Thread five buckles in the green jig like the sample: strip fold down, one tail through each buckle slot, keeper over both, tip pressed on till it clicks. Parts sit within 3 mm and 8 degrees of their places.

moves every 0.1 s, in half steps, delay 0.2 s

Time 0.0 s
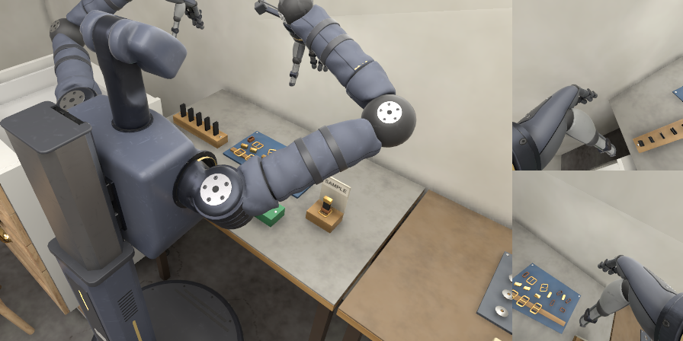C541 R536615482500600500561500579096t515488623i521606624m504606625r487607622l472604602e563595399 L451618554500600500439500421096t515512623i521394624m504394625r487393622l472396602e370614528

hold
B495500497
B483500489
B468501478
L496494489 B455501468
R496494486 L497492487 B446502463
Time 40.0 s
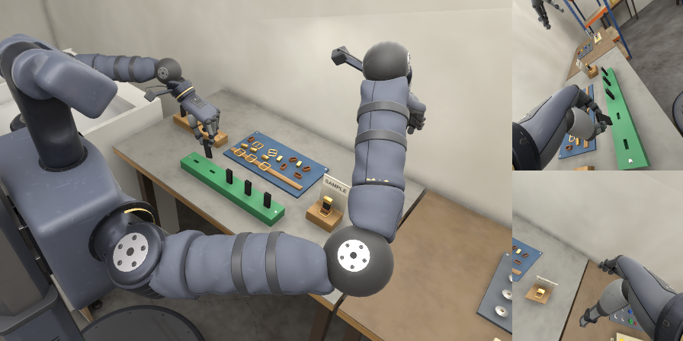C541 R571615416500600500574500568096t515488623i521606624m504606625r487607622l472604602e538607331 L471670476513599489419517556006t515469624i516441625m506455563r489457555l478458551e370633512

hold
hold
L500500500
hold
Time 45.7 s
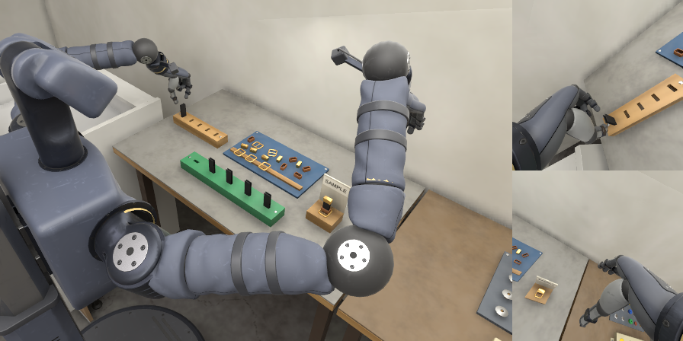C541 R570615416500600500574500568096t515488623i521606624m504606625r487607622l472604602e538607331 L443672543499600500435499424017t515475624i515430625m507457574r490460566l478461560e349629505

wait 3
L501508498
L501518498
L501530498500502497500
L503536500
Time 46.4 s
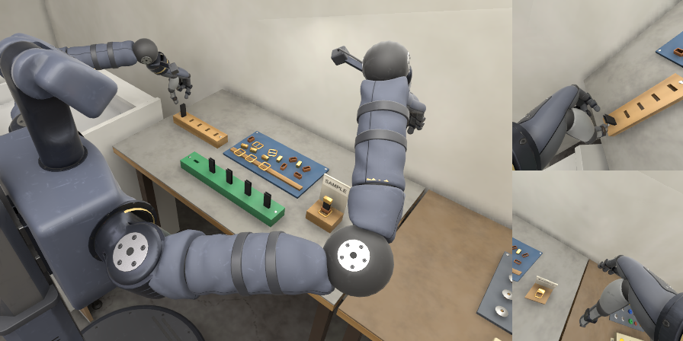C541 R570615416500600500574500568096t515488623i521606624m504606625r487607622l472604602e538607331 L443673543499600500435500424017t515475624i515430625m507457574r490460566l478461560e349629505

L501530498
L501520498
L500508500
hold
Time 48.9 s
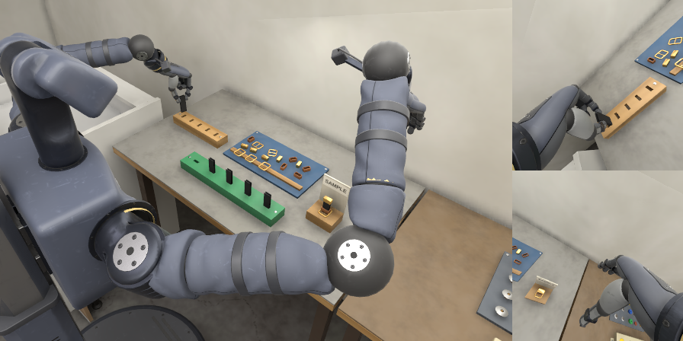C541 R570615416500600500574500568096t515488623i521606624m504606625r487607622l472604602e538607331 L446668534503600498419501441005t515469624i516440625m507456566r490459558l478460553e347628504

L524504406498570490500
L524504406498570490500
L524504406499570489500m500499499r499498499
L523504408500570487500
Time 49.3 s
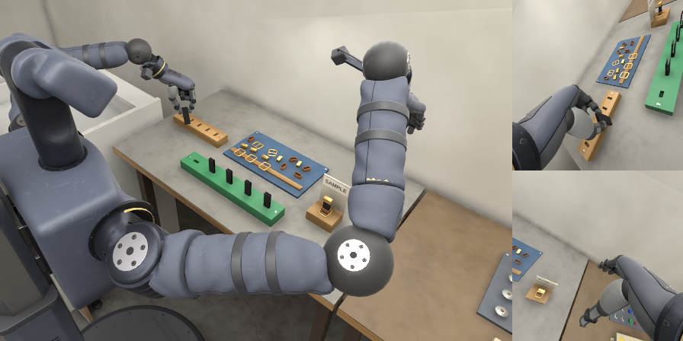C541 R570615416500600500574500568096t515488623i521606624m504606625r487607622l472604602e538607331 L451668515507600495401506487005t515468624i516440625m507456563r490458556l478458551e345629504

L523504408500570487500
L525506409500568487500e539502516
L523514418502560488500e539502516
L519520433503550490500e539506516
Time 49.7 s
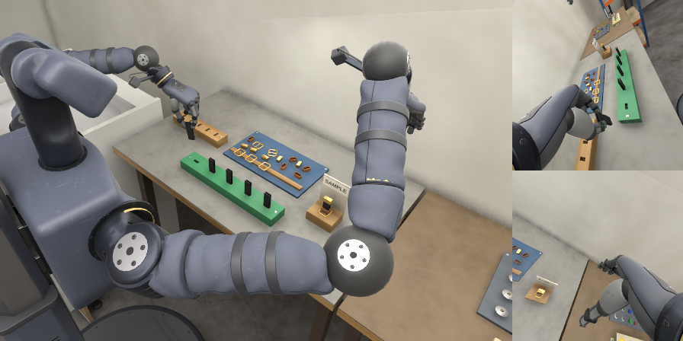C541 R570615416500600500574500568096t515488623i521606624m504606625r487607622l472604602e538607331 L456668495512599491408514537005t515468624i516440625m507455562r490457556l478458551e350631506

L511526458501532493500e525510510
L505526481500516497500
L499518494
hold
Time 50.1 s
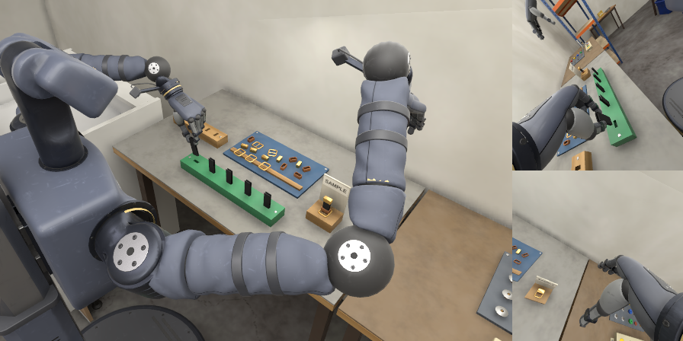C541 R571615416500600500574500568096t515488623i521606624m504606625r487607622l472604602e538607331 L460673483515598488425519564005t515468624i516440625m507455562r490457556l478458551e357632509

L500500500
hold
hold
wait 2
L499508502496498499500
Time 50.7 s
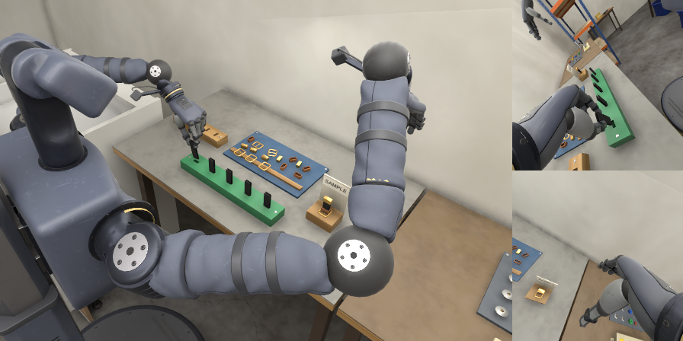C541 R570615416500600500574500568096t515488623i521606624m504606625r487607622l472604602e538607331 L460674483514598488426519564005t515468624i516440625m507455562r490457556l478458551e358632509

L499516504493496497500
L499518504
L499514502
L496508502
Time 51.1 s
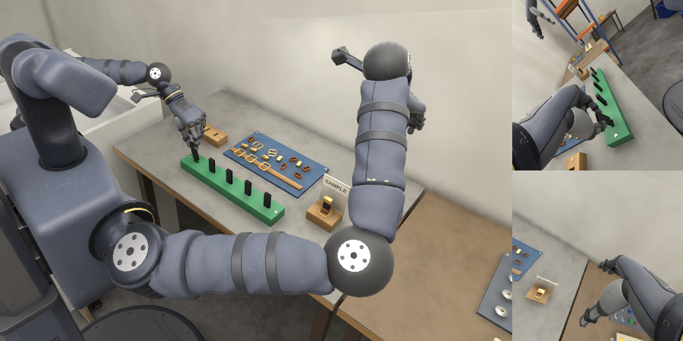C541 R571615416500600500574500568096t515488623i521606624m504606625r487607622l472604602e538607331 L460676483516598485425522562005t515468624i516440625m507455562r490457556l478458551e357633509

L495502503
L498500499505500507500
L505500494510500513500
L512500492515502517500
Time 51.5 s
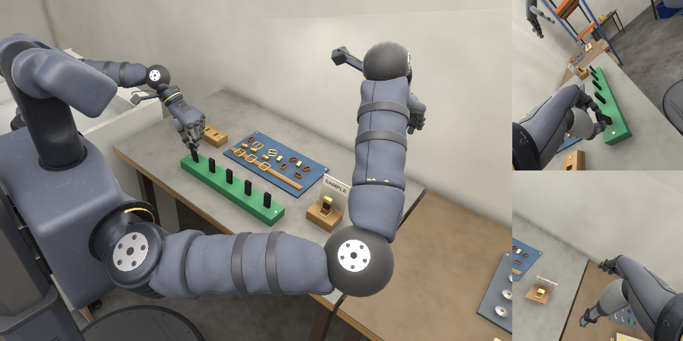C541 R570615416500600500574500568096t515488623i521606624m504606625r487607622l472604602e538607331 L459678484516598485425522562005t515468624i516440625m507455562r490457556l478458551e356634509

L513502490518500519500
L512504492515500517500
L509508492511500512500
L504512495507500508500
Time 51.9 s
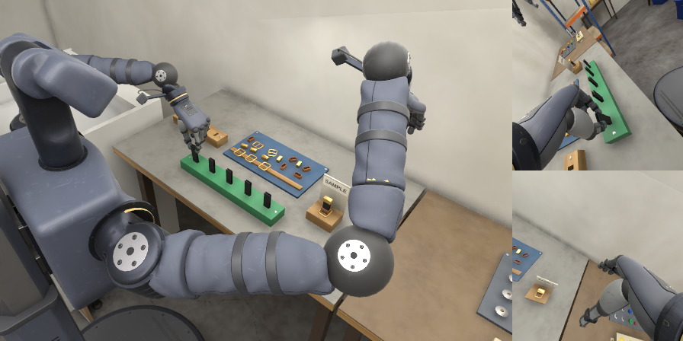C541 R571615416500600500574500568096t515488623i521606624m504606625r487607622l472604602e538607331 L461678482503600496423505564005t515468624i516440625m507455562r490457556l478458551e363632511

L503514497
L501508498500500500500
hold
hold
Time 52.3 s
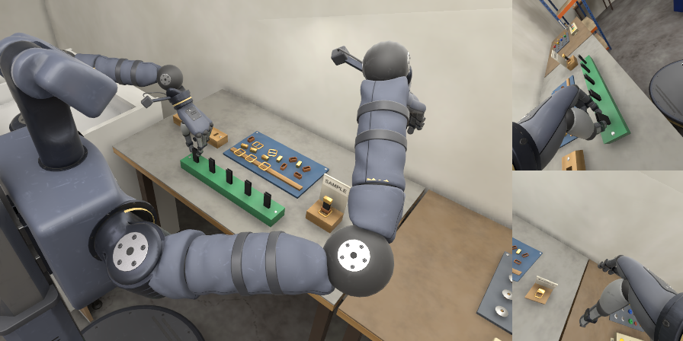C541 R570615416500600500574500568096t515488623i521606624m504606625r487607622l472604602e538607331 L462681481498600499423499564005t515468624i516440625m507455562r490457556l478458551e368631512

hold
Lt501492498i501507498
Lt500501500i500501500
Lt500502500i500499500
Lt500503500i500498500
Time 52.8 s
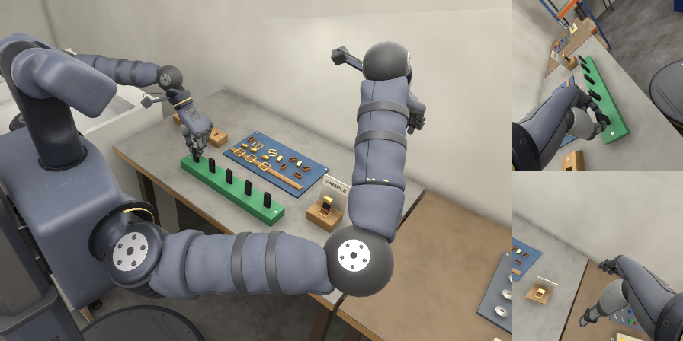C541 R570615416500600500574500568096t515488623i521606624m504606625r487607622l472604602e538607331 L462681481499600499423499564006t515469624i515440626m507455562r490457556l478458551e368631512

Lt500503500i499496500
Lt500505500i499493500m500500502r500501502l500501501
Lt500503500m500501507r501504503l501503503
L500500500m500501505r500501505l500501504
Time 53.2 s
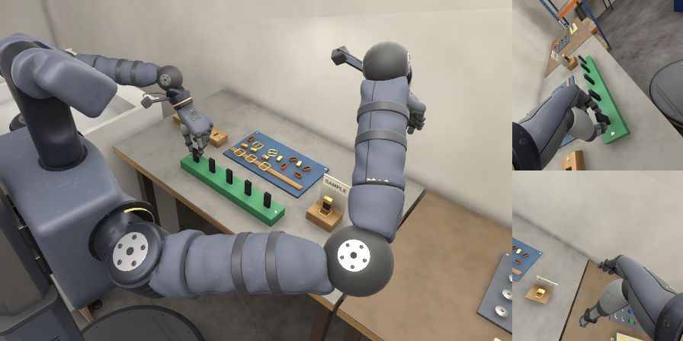C541 R570615416500600500574500568096t515488623i521606624m504606625r487607622l472604602e538607331 L462681481499600499423499564011t515472625i515436626m507455562r490457556l478458551e368631512

Lm499501507r500501504l501501503
Lm499500505r500500507l500499504
L500496500m499500505r500501505l501501504
L500486500m500500502r500500504l501501504
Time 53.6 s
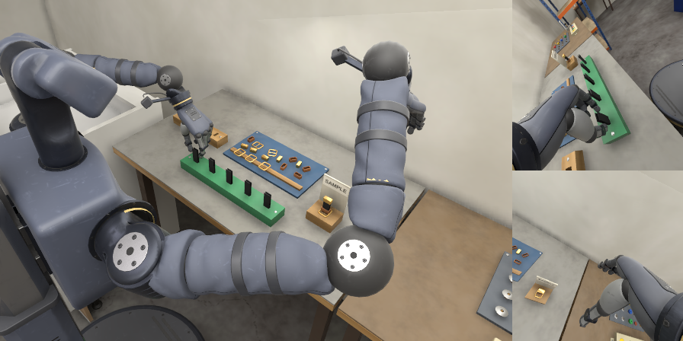C541 R570615416500600500574500568096t515488623i521606624m504606625r487607622l472604602e538607331 L462681481499600499423499564016t515475625i515431626m506457570r490459561l478460555e368631512

L500470500m500500502
L500458500l500500501e500482500
L500458500e500482500
L498468499e498484499
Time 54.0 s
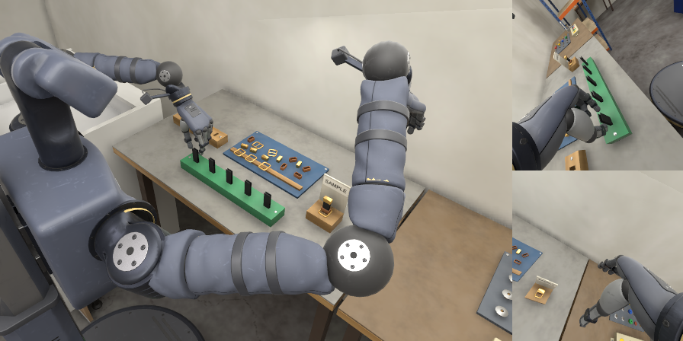C541 R570615416500600500574500568096t515488623i521606624m504606625r487607622l472604602e538607331 L462677482499600499423500564016t515475625i515431626m506457573r490460566l479461559e368630512

L500482500
hold
hold
hold
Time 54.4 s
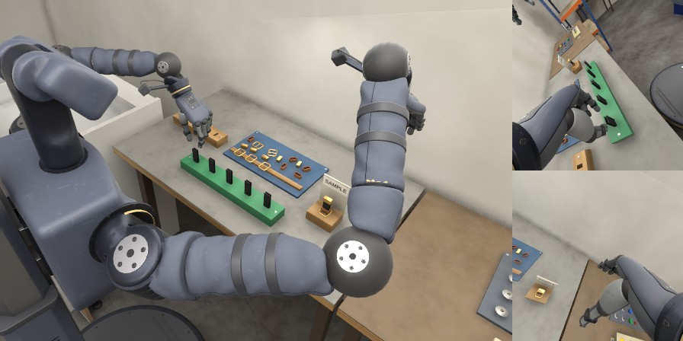C541 R571615416500600500574500568096t515488623i521606624m504606625r487607622l472604602e537607332 L462671482499600499423500564016t515475625i515431626m506457574r490459566l479461559e368627512

hold
Lt500501500i500499500
Lt500509501i500490501
Lt500522502i500476501
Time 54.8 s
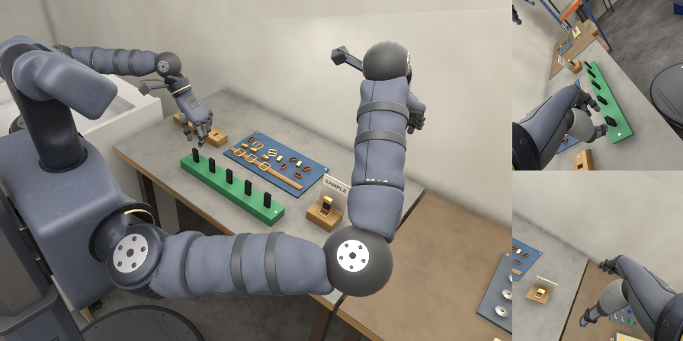C541 R570615416500600500574500568096t515488623i521606624m504606625r487607622l472604602e537607332 L462671481499600499423499564016t515475625i515431626m506457574r490459566l479461559e368627512

Lt500531499i500469498
Lt501528497i501475496
Li501486497
Lt500508498
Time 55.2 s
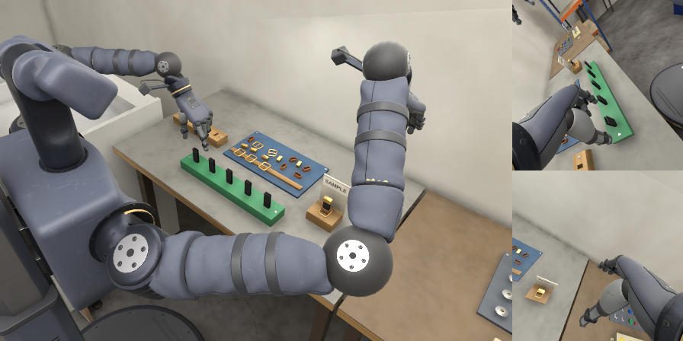C541 R570615416500600500574500568096t515488623i521606624m504606625r487607622l472604602e537607332 L462671481499600499423499564055t515500626i515404626m506457574r490459566l479461559e368627512

hold
hold
L515500507500498500500t500487502i500508502
L535502518t500484500i499512502
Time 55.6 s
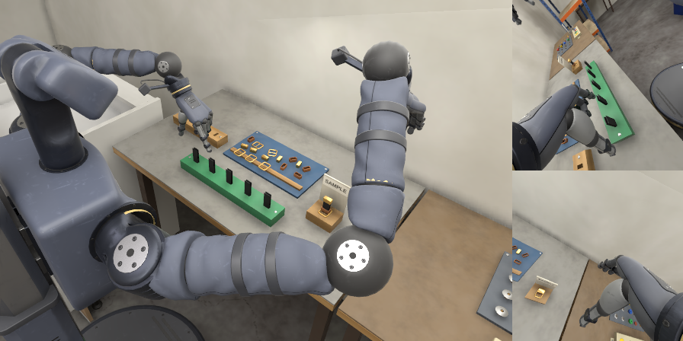C541 R570615416500600500574500568096t515488623i521606624m504606625r487607622l472604602e537607332 L462671481499600499423499564071t515512623i515394624m506457574r490459566l479461559e368627512

L566504533500494500500t500485498i500512501
L593506547501492498500t500490493i500512495
L610512555501492498500t501489486i500510489
L610524555501492498500t501490486i501512483e598506500
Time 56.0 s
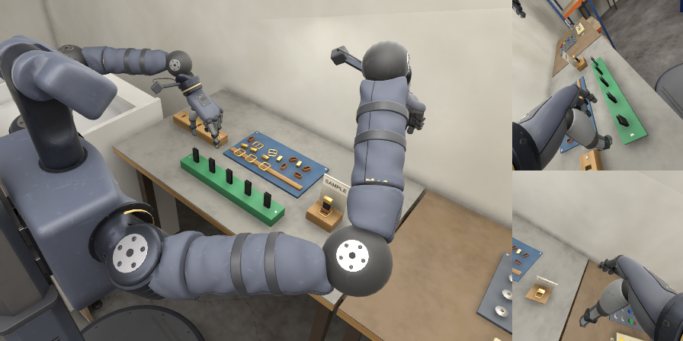C541 R570615416500600500574500568096t515488623i521606624m504606625r487607622l472604602e537607332 L471671487499600499421500562048t515495623i515408626m506457574r490459566l479461559e374627513

L587544545503492497500t501490489i501510487e578512496
L559560532503494497500i500503493e552524496
L530556517i500503498e525524497
L511538506t500498499i500500499
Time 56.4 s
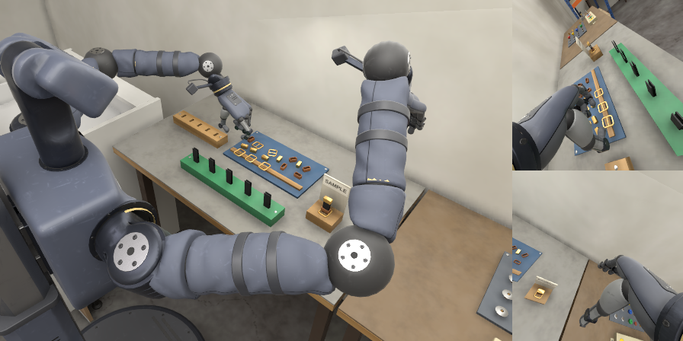C541 R571615416500600500574500568096t515488623i521606624m504606625r487607622l472604602e538607331 L492678497499600499418500557027t517482608i516423608m506457574r490459566l479461559e394629513

L500520500t500496499i500504499m500500499r500500499l500500499
Lt500501500i500501500m500500501r500501500l501500500
L500500500t500498500i501504500m500500499r500500499l500500499
Lt500502500i500501500m500500501r500500501l500500501
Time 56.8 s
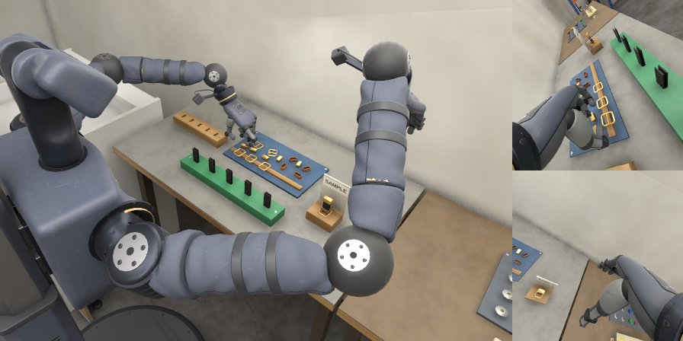C541 R570615416500600500574500568096t515488623i521606624m504606625r487607622l472604602e538607331 L494685498500600500418500557022t516478606i516425607m506456573r490460566l478461559e398633512

Lt500497499i500504499m500500499r500500499l500500499
Lt500502500i500499500m500500501r500500501l500500501
hold
hold
L500510500500502500500
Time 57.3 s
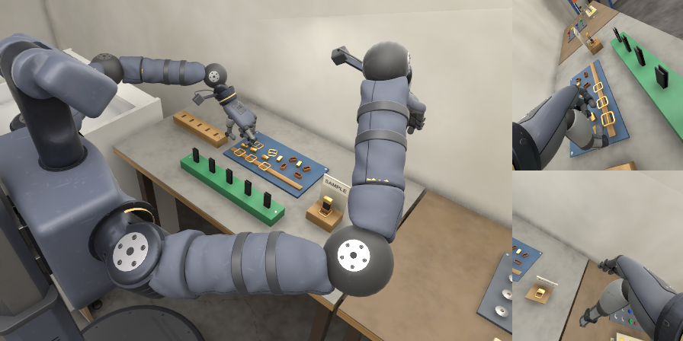C541 R570615416500600500574500568096t515488623i521606624m504606625r487607622l472604602e538607331 L494685498500600500418500557021t516479606i517427607m506457574r490460566l478461559e397633513

L499522502500504500500
L499534502502504501500
L500542500502504501500
L500536500
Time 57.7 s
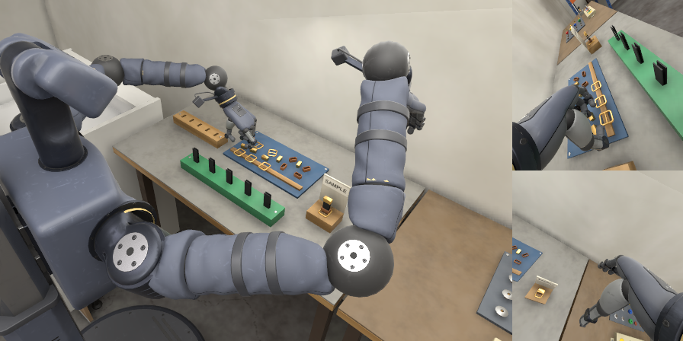C541 R570615416500600500574500568096t515488623i521606624m504606625r487607622l472604602e538607331 L494688498500600500419500558024t516480606i517426607m506457574r490460566l478461560e398634512

L500524500
hold
L498502499
hold
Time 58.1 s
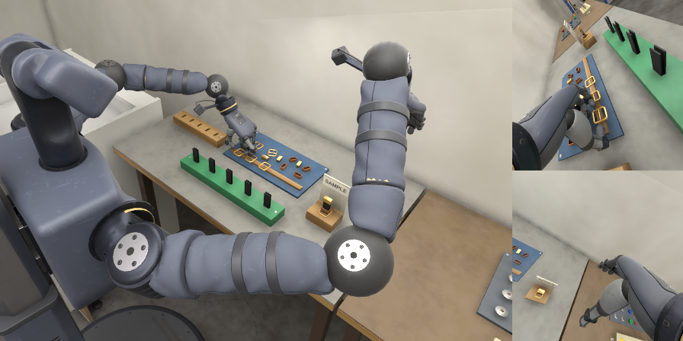C541 R571615416500600500574500568096t515488623i521606624m504606625r487607622l472604602e538607331 L494695498500600501420499559024t516480606i517426607m506457574r490460566l478461560e399638512

hold
L500500500t500497500i500504500
Lt500496500
Li500505500
Lt501496500i501504500
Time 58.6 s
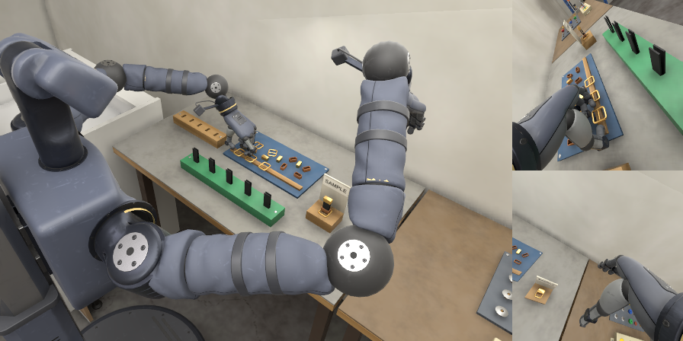C541 R570615416500600500574500568096t515488623i521606624m504606625r487607622l472604602e538607331 L494695498500600501420499559023t516480606i517427607m506457574r490460566l478461560e399638512

Li501504500
Li501504500
Lt500498500i500504500
Lt500501500i499500500
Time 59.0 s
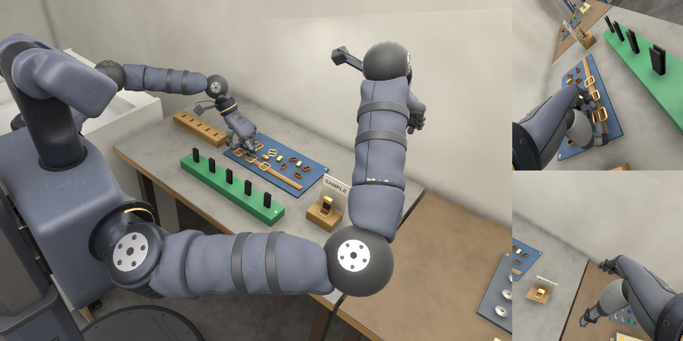C541 R570615416500600500574500568096t515488623i521606624m504606625r487607622l472604602e538607331 L494695498500600501420499559015t517475606i518433607m506457574r490460566l478461560e399638512

Lt500498499i500502499m500500499r500500498l501500499
Lt500496498i501504498m500500497r500500497l501500497
L500498500t500494498i501506498
L500486500m500500497r500500497l501500497
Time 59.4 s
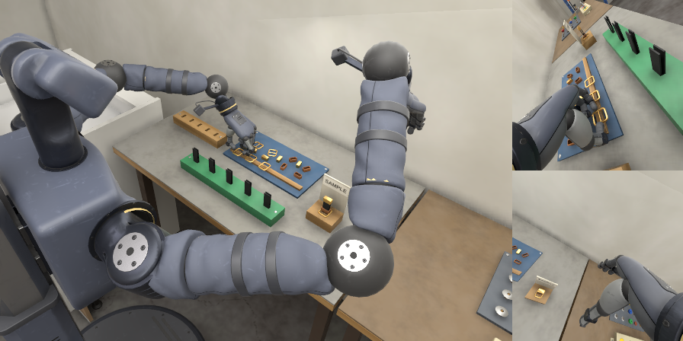C541 R570615416500600500574500568096t515488623i521606624m504606625r487607622l472604602e538607331 L494695498500600501420499559015t517475606i517434607m506457574r490460566l478461560e399638512

L498468499m500500497r500500497l501499497
L489440494500502500500m500500497r500500497
L473420486m500500497r500500497l500500498e474460507
L445422473500504500500i501507497m500500497r500500497l500500498e448460507
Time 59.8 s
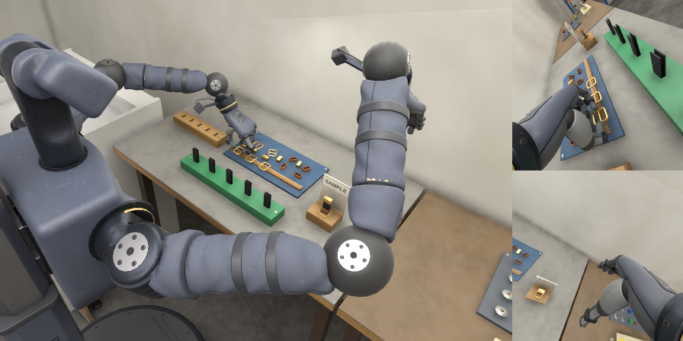C541 R571615416500600500574500568096t515488623i521606624m504606625r487607622l472604602e538607331 L494692498500600500420499559014t517474607i517433608m506456570r490460562l479461556e398637512

L421438461500506500500e424468505
L404458453499506502500m500500497r500499498l500499498e413484502
L398476451499506502500e407492497
L410488455497506500500e415496493
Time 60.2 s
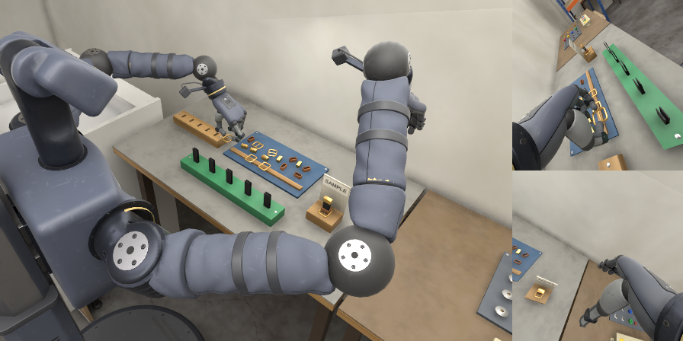C541 R571615416500600500574500568096t515488623i521606624m504606625r487607622l472604602e538607331 L484677493500600501421500562014t518474607i517433608m506456567r490460559l479460553e388629513

L427500464m500499498r499499499l500499499
L453510475499502502500
L476514488
L491512495499502502500r500499499
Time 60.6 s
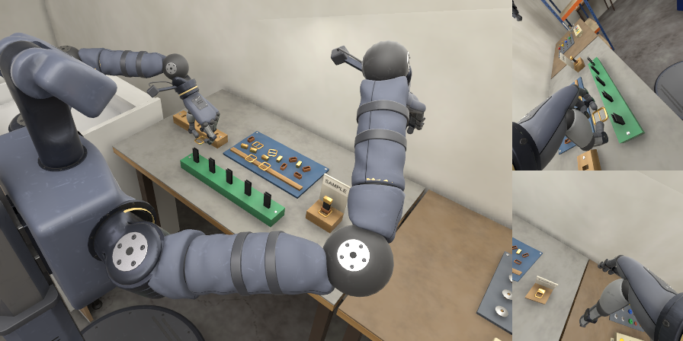C541 R570615416500600500574500568096t515488623i521606624m504606625r487607622l472604602e538607331 L465673484500600500423500564014t518474607i517433608m506456564r490459557l479459552e370628512

hold
hold
hold
hold
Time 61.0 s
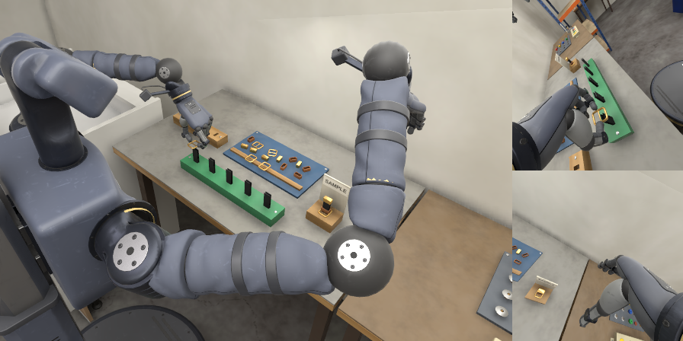C541 R571615416500600500574500568096t515488623i521606624m504606625r487607622l472604602e538607331 L462676482500600500424500565014t517474607i517433608m506455563r490458556l478459551e367629512

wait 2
L502510501501496498500
L504518501501492498500
L503518500
L502514501
L500512500500498500500
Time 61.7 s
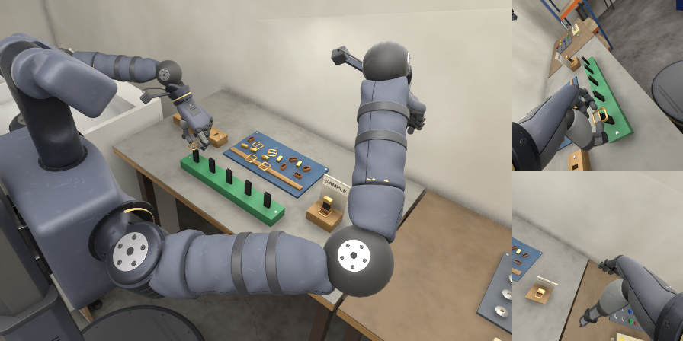C541 R570615416500600500574500568096t515488623i521606624m504606625r487607622l472604602e538607331 L462677482500600500422500563014t517474607i517433608m506455563r490458556l478459551e367630512

L500512500
L498516499
L498520499
L498526499
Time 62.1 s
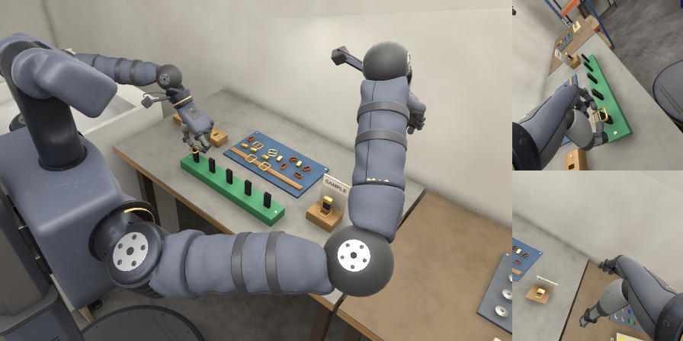C541 R570615416500600500574500568096t515488623i521606624m504606625r487607622l472604602e538607331 L462680482500600500421500562014t517474607i517433608m506455563r490458556l478459551e367631512

L500530500
L500534500
L500532500
L500524500
